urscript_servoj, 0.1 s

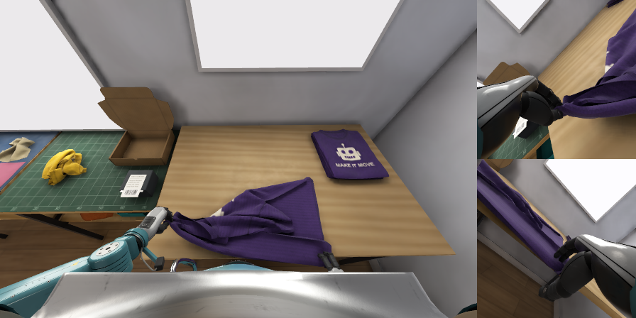R joints -8 57 -87 100 -77 -77 136, 154 -301 1, 44 -2 -90, 90 -4 44, 67, tips 15 6 124, 21 88 125, 4 88 125. L joints -15 61 -42 132 -24 -54 78, 286 251 100, 17 -1 -99, -98 7 -17, 0, tips 11 -43 123, 21 -55 125, 5 -57 125. Torso joints 398. Base. Head 0 52. Camera 115 0 688, 62 0 -79, 0 -100 0
servoj([-0.1458, 0.9884, -1.5123, 1.7370, -1.3520, -1.3483, 2.3762]) # right
rq_move(77) # right
set_thumb([0.015, 0.006, 0.124]) # right
set_index([0.021, 0.088, 0.125]) # right
set_middle([0.004, 0.088, 0.125]) # right
servoj([-0.2669, 1.0664, -0.7372, 2.3108, -0.4157, -0.9423, 1.3626]) # left
rq_move(255) # left
set_thumb([0.011, -0.043, 0.123]) # left
set_index([0.021, -0.055, 0.125]) # left
set_middle([0.005, -0.057, 0.125]) # left
set_torso([0.398])
set_base([0.000, 0.000, 0.0000])
set_head([-0.0003, 0.9077])

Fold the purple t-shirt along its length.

servoj([-0.1527, 0.9775, -1.5132, 1.7169, -1.3784, -1.3709, 2.3916]) # right
rq_move(80) # right
set_index([0.021, 0.087, 0.125]) # right
set_middle([0.004, 0.085, 0.125]) # right
servoj([-0.2672, 1.0662, -0.7370, 2.3115, -0.4159, -0.9434, 1.3628]) # left
set_thumb([0.020, -0.078, 0.102]) # left
set_index([0.019, -0.031, 0.112]) # left
set_middle([0.005, -0.044, 0.118]) # left
